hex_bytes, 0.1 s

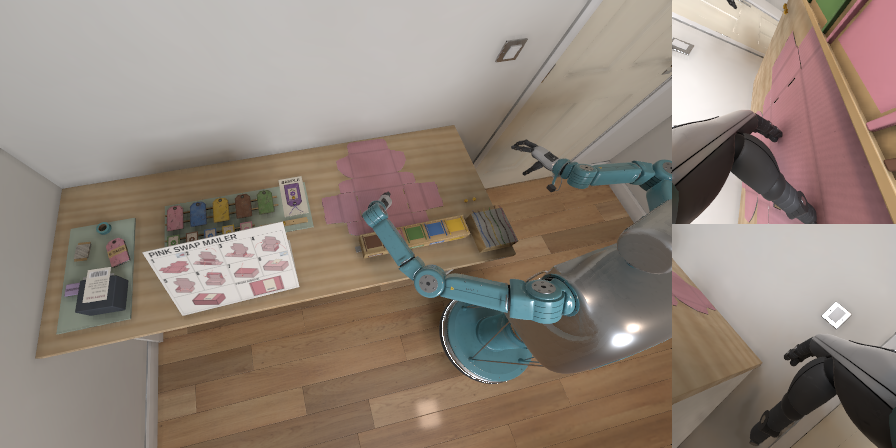R 765 1013 749, -26 87 42, -46 -50 74, 96, tips 15 -12 123, 21 106 124, 4 106 125. L 188 1138 595, -28 90 33, -72 3 -69, 96, tips 12 15 122, 18 -105 124, 4 -106 125. Base. Camera 1151, 2 91 41, 100 -2 0

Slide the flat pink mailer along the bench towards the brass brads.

80080080080080080000080080080080080080080080080085576A7D87FA80B7F10008107FC809800800800800800800800800800
